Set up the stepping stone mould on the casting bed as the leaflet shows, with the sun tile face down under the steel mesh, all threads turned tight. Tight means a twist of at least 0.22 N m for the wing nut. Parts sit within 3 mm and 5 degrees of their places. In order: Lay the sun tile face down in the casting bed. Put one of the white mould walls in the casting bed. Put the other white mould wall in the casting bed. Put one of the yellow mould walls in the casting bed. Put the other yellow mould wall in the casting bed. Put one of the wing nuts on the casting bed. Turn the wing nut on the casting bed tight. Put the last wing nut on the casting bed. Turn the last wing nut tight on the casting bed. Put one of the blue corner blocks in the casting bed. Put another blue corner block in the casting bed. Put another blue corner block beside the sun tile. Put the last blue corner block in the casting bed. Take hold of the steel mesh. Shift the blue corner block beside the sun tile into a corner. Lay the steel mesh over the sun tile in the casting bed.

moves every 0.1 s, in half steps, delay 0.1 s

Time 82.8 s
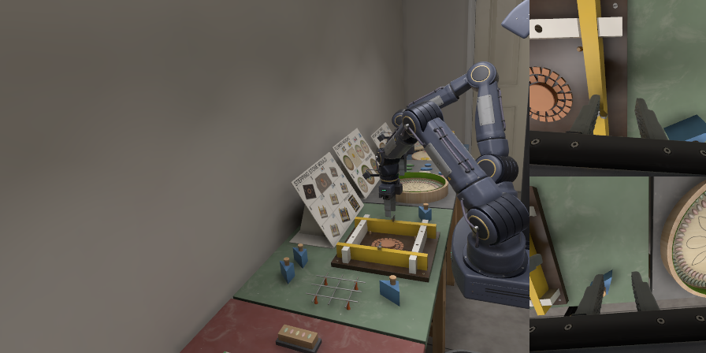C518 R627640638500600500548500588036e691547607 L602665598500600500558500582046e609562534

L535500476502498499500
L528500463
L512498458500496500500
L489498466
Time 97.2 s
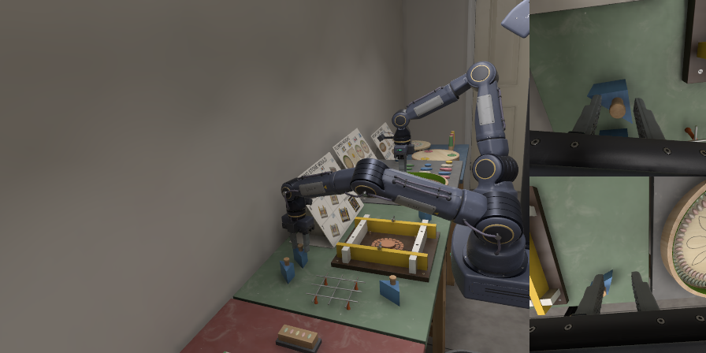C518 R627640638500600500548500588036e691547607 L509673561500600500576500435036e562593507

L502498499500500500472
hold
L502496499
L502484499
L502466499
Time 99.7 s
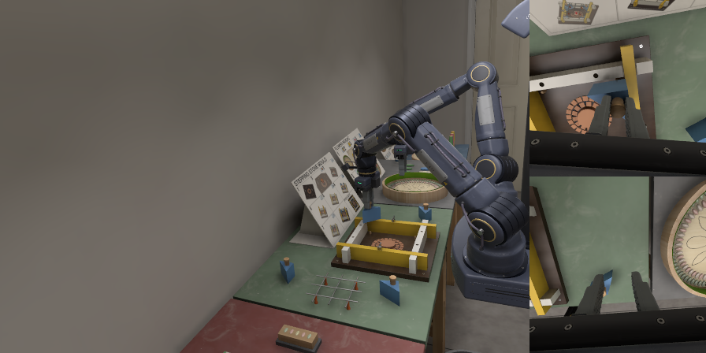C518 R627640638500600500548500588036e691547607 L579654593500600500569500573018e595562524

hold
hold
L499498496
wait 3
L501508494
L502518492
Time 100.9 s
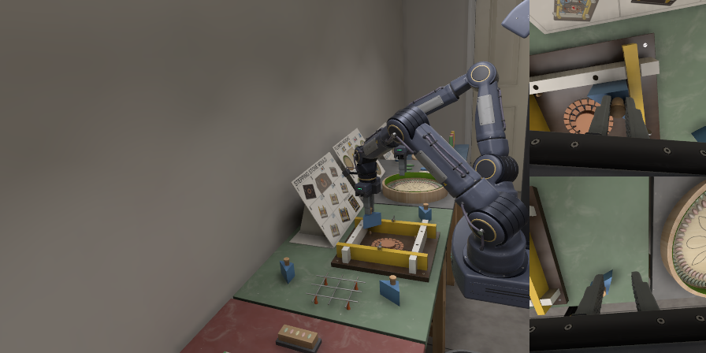C518 R627640638500600500548500588036e691547607 L579660592500600500569500573018e594564525

L501526502
L502520499
L501518497
L501516497
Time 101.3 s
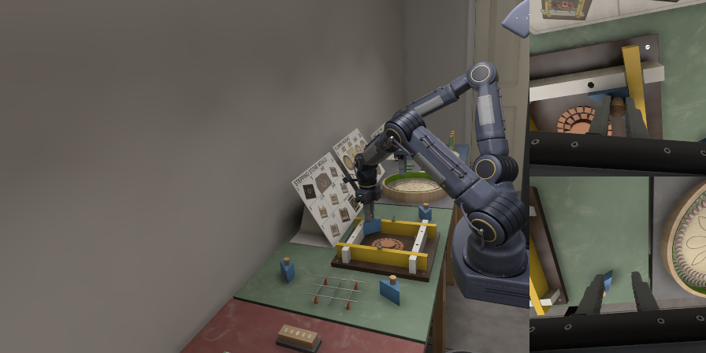C518 R627640638500600500548500588036e691547607 L579667593500600500569500573018e593567527

L501508497
hold
hold
L501500497500500500518
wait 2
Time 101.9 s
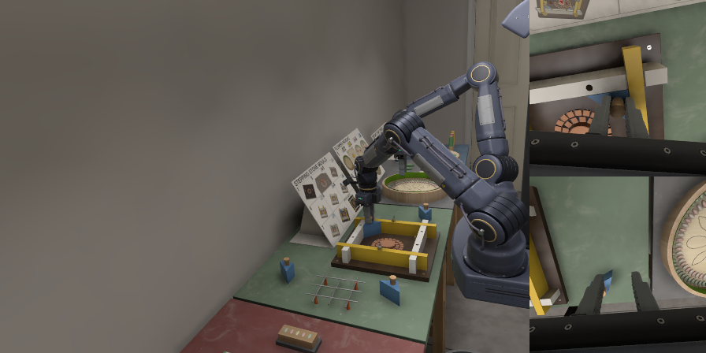C518 R627640638500600500548500588036e691547607 L579669593500600500569500573018e593567528

hold
hold
hold
L502492499
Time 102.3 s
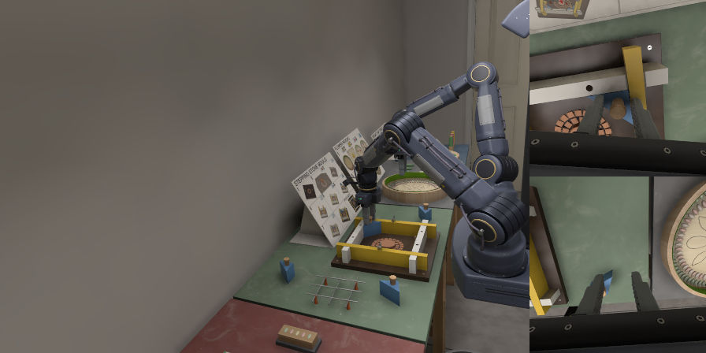C518 R627640638500600500548500588036e691547607 L579669593500600500569500573036e593568528

L502478499
L500454490
L499430477500498500500
L496434449500492500506
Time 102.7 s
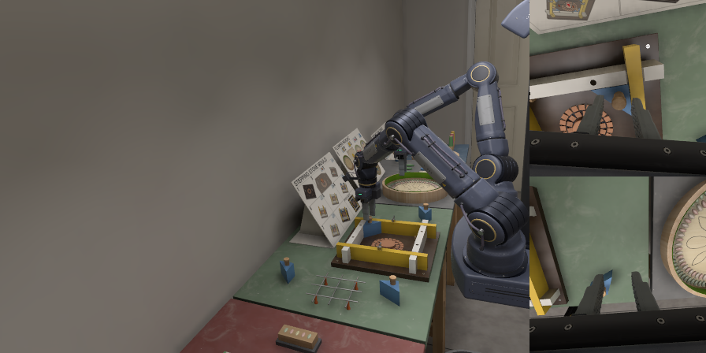C518 R627640638500600500548500588036e691547607 L579660591500600500568500573036e594563524

L494462410500486500500
L490490380500484500500
L491502375500482500500
L491506375500482500500
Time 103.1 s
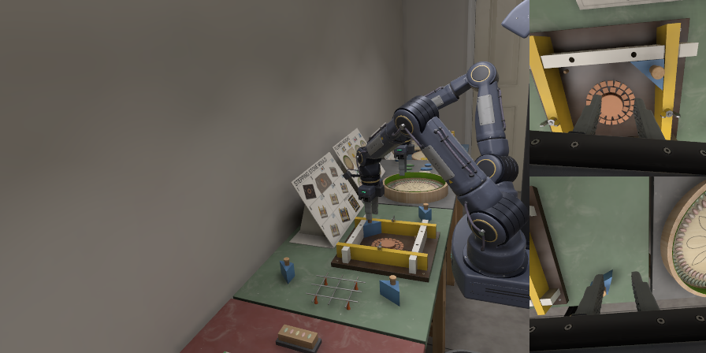C518 R627640638500600500548500588036e691547607 L577656569500600501560500580042e596553507

L491508375500482500500
L492508376499482498500
L490506373497482499500
L491506375498482501500
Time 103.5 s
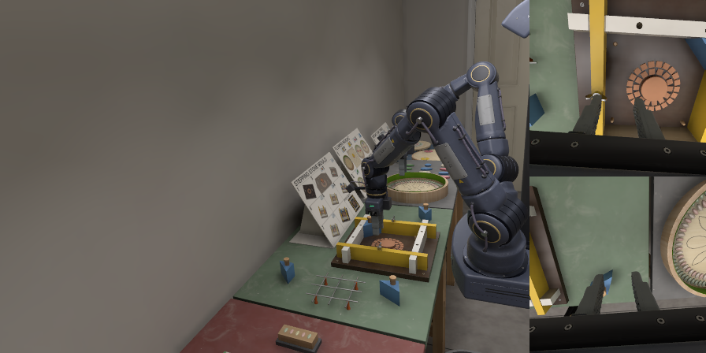C518 R627640638500600500548500588036e691547607 L575658543500600500548500588042e600547489

L492508376500482500500
L492508376500482500500
L492508376500482500500
L493506381499482498500
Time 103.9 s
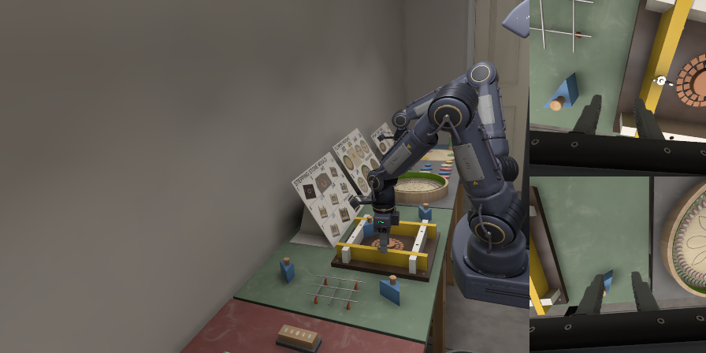C518 R627640638500600500548500588036e690547607 L574659519500600501538499593042e604545476

L494506392497484499500
L495506411498488501500
L496504442498492501500
L497500468
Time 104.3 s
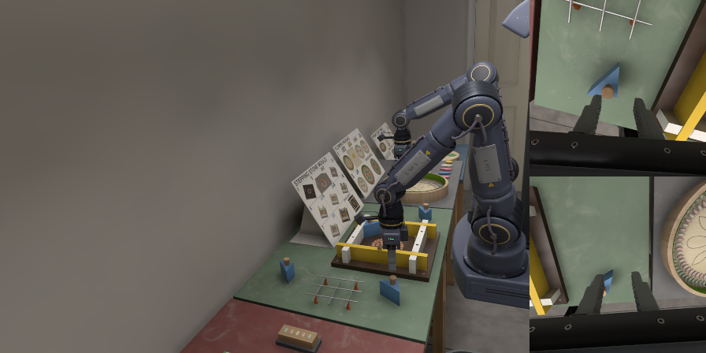C518 R627640638500600500548500588036e690547607 L572661498500600501527499596042e612544464

hold
L501498497500498500500
hold
L502500499500500500500
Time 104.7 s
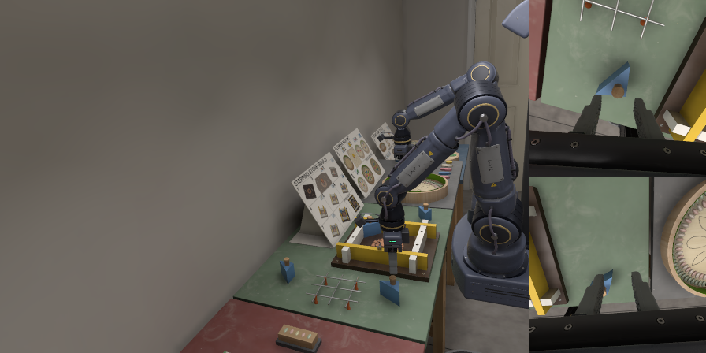C518 R627640638500600500548500588036e690547607 L572661496500600500526500597042e613544463

L502506499
L500516500
L498532501
L500546500
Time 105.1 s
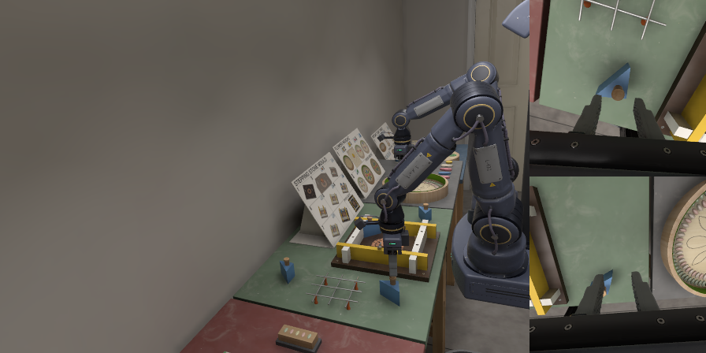C518 R627640638500600500548500588036e690547607 L572663496500600500526500596042e611544464

L502550499
L502538499
L502522499500498500460
L502508499500498500460
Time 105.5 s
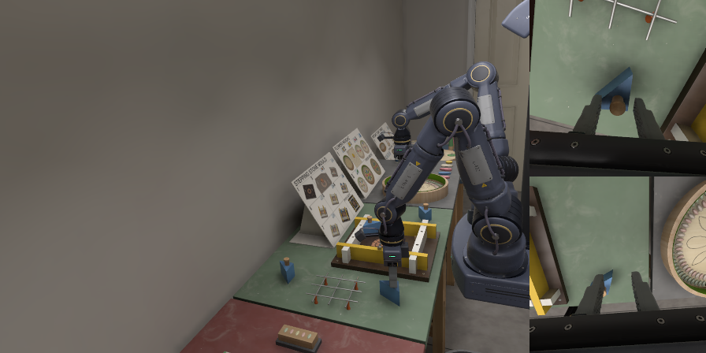C518 R627640638500600500548500588036e690547607 L572673496500600500526500597042e601547471

L502500499501500502460
hold
L502498499500500500465
hold
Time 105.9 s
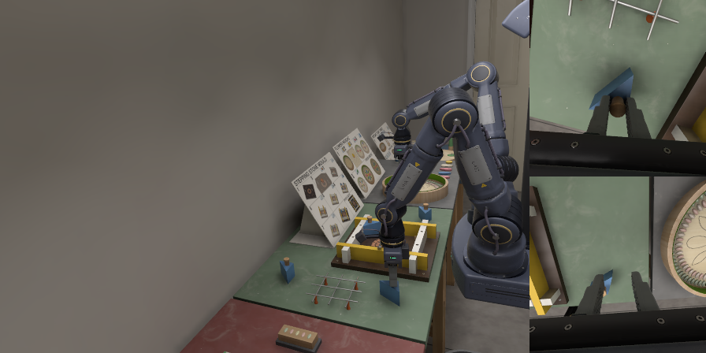C518 R627640638500600500548500588036e690547607 L572673496500600500526500597019e601547471

hold
hold
L500492500
L500478500
L504450502500504500500
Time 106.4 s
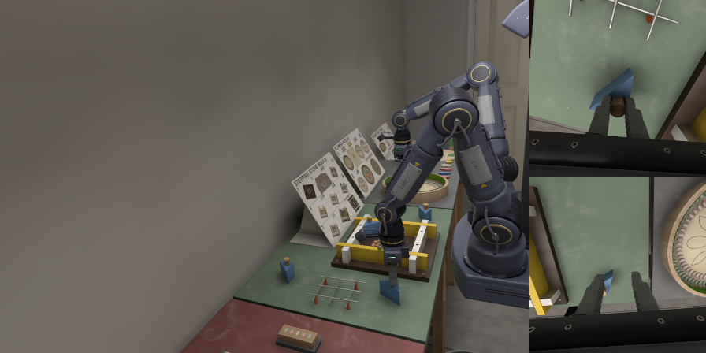C518 R627640638500600500548500588036e690547607 L571672496500600500526500597018e602547471

L507420507500512500500
L515414521500530500500
L526432541500554500500
L535458554500572500500
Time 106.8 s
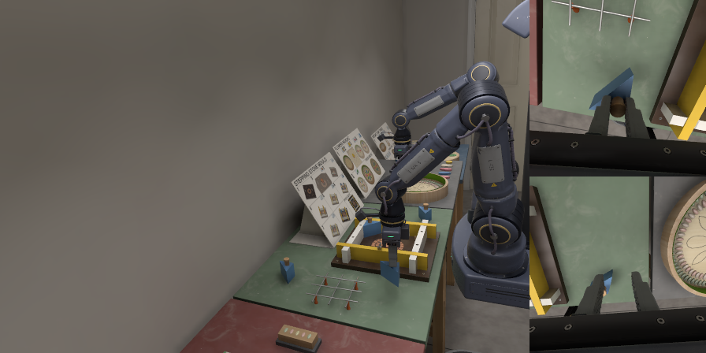C518 R627640638500600500548500588036e690547607 L575656501500600500547500588018e616543462

L536476560500578500500
L538486559500578500500
L538490559500578500500
L538492559502578499500
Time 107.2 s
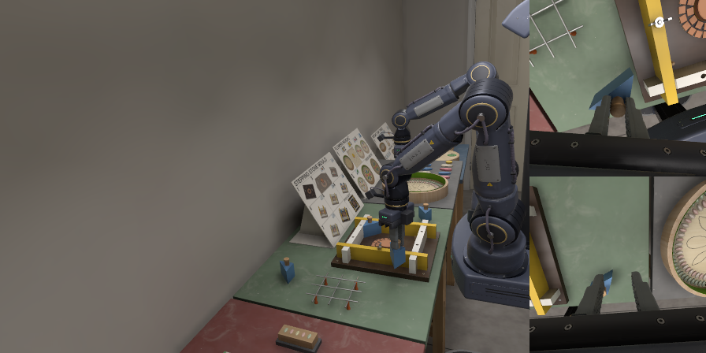C518 R627640638500600500548500588036e690547607 L582652514500600500587501549018e615543464

L538490559502578499500
L537490557500576500500
L538490559500578500500
L537496557500574500500
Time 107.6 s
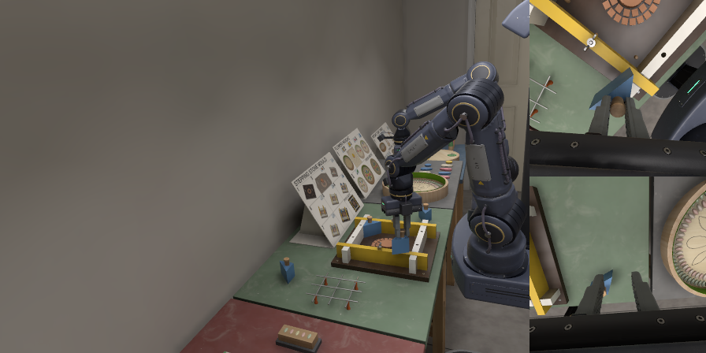C518 R627640638500600500548500588036e690547607 L589650525500600500600500500018e612543468

L534502552502568499500
L527512540502554499500
L516520523502534499500
L507518510501516502500
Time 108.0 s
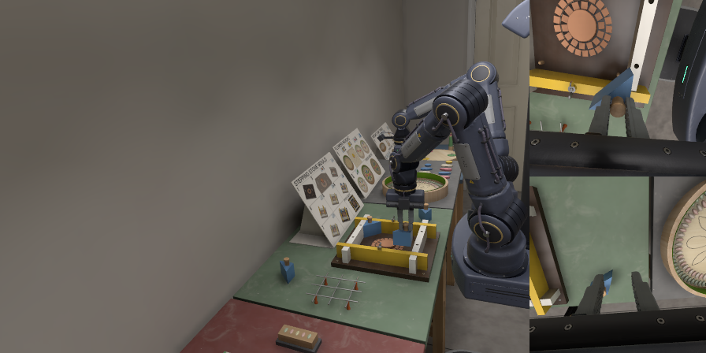C518 R627640638500600500548500588036e690547607 L595652536500600500590500456018e608544475

L504508502
L503500498500500500500
hold
hold
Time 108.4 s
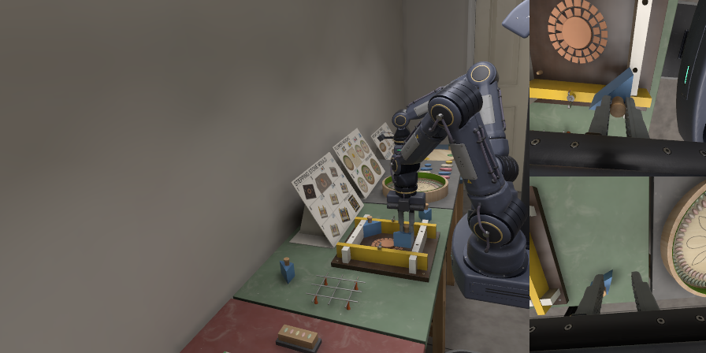C518 R627640638500600500548500588036e690547607 L596654536500600500588500452018e606544478

L500510500
L500520500500498500500
L500534500
L502542499
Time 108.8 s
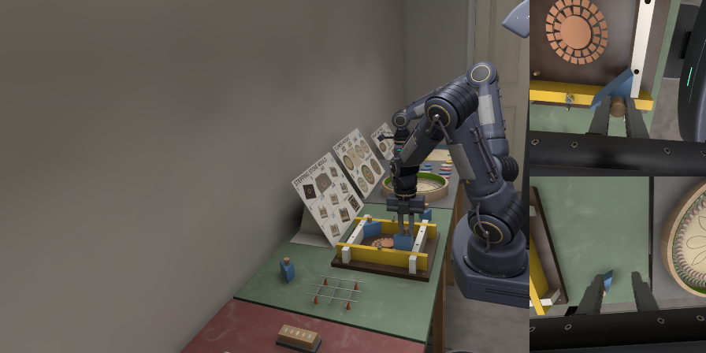C518 R627640638500600500548500588036e690547607 L595658537500600500588500453018e603545481

L502540496
L503532493
L503526493
L502522496
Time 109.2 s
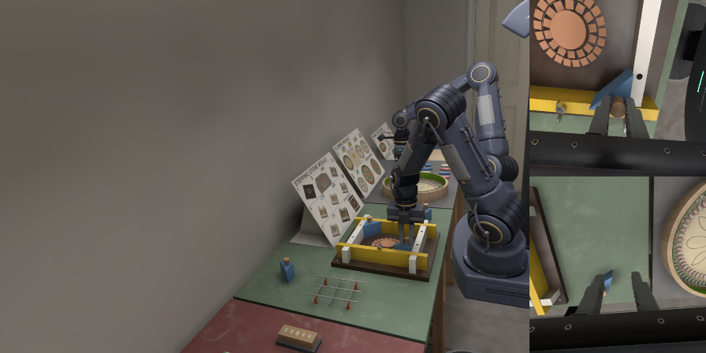C518 R627640638500600500548500588036e690547607 L596666536500600500588500453018e600547486

L501518497
L502516499
L502508499
hold
